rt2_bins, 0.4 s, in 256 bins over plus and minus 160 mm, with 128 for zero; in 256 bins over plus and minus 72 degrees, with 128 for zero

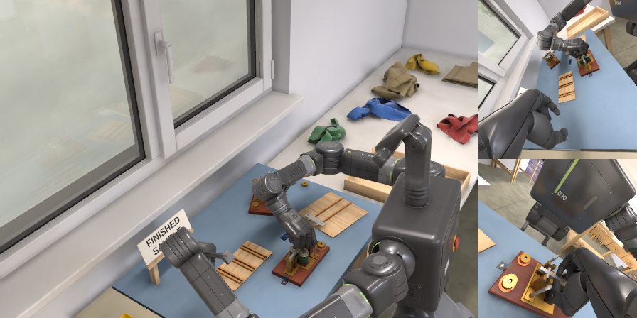R 332 39 62, -11 5 -99, -98 16 11, 2, tips 18 34 107, 18 57 107, 7 45 65, -10 42 57, -22 41 53. L 449 380 192, 0 -1 -100, -26 97 -1, 17, tips 15 -24 124, 15 -69 126, 7 -43 74, -10 -40 66, -21 -40 59. Base. Camera -118 1156 1167, 43 -72 -54, -87 -49 -4

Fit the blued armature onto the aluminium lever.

0 128 128 128 128 128 128 237 128 128 127 128 131 128 128 128 133 128 127 131 128 126 132 128 128 128 128 128 128 210 128 128 128 128 128 128 128 128 128 128 128 128 128 128 128 128 128 128
